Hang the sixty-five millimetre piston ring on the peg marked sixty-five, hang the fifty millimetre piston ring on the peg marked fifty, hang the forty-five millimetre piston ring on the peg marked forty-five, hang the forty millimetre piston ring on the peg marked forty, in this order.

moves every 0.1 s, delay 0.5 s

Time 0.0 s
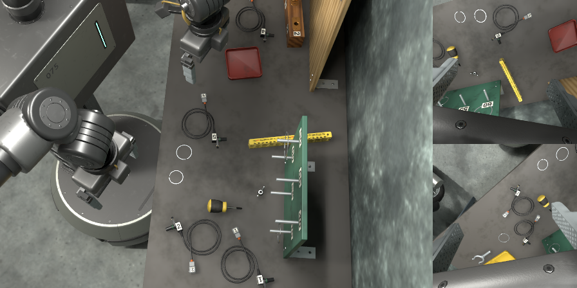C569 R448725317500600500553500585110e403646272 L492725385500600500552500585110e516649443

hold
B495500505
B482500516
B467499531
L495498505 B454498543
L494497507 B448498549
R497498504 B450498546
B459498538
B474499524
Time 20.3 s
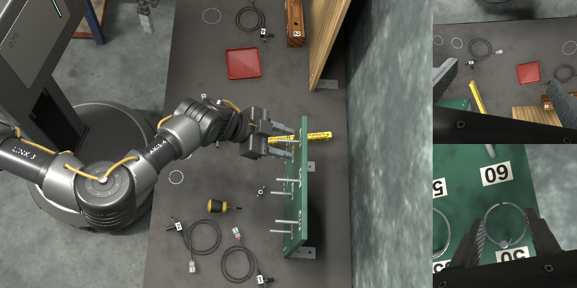C569 R541765350585553493508500600049e448707304 L466726417500600500535500594110e478649479

hold
hold
R495498500
R489497501499499501500e498493497
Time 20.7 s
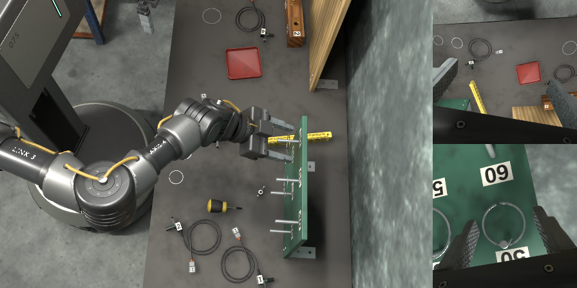C569 R541765350585553493508500600067e448707304 L466726417500600500535500594110e478649479

R481497502498497504500e497489495
R474499504497494507497e496487493
R469504506496492511500
R467507508495490514500
R465512509495489516500
R464516509494489516500
R462519510494489516500e500491503
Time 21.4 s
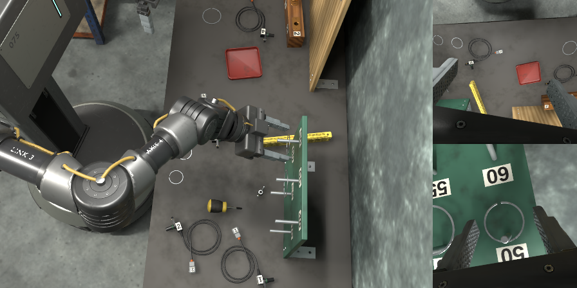C569 R536765351583555495505502600067e447703302 L466725417500600500535500594110e478649479

R461522511494489516500e500493503
R460524511495488516500e502499504
R459527511495488516500e503502505
R460528510495488516500
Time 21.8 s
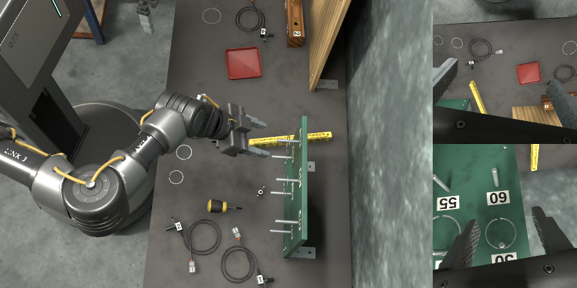C569 R523768354572570501490508599064e446700300 L466726417500600500535500594110e478649479

R461530510494488516500
R463530511494488516500
R465531510495488516500
R467531509495488515500
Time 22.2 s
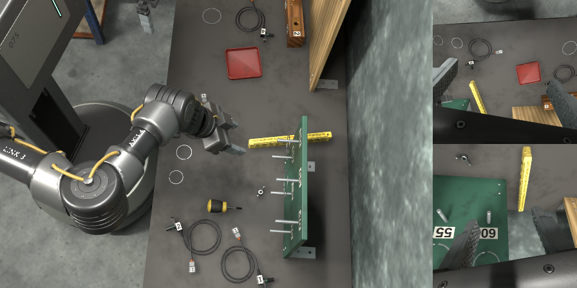C569 R507777358555583506473511596064e446698302 L466725417500600500535500594110e478649479

R469531508495488515500
R473529507495488515500e508511518
R476529505495488515500
R481527504495489513500
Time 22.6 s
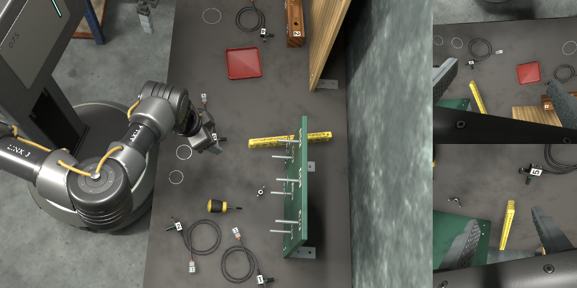C569 R491789363534594506455511588064e449702306 L466725417500600500535500594110e478649479

R485525503496492510500
R491520502498495506500
R495515501499497503500
hold
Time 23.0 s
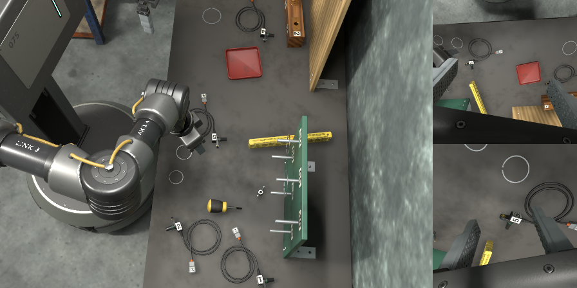C569 R480801366513599504439505579064e452708313 L466726417500600500535500594110e478650479

R499503500
R500500500
hold
hold
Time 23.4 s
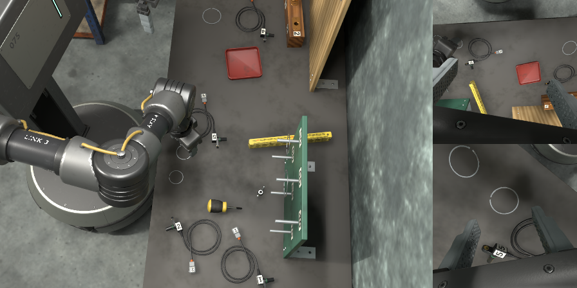C569 R475810367501600500431500572064e454714317 L466725417500600500535500594110e478650479

R500503499
R500507499
R500513498
R500518497
R500519498
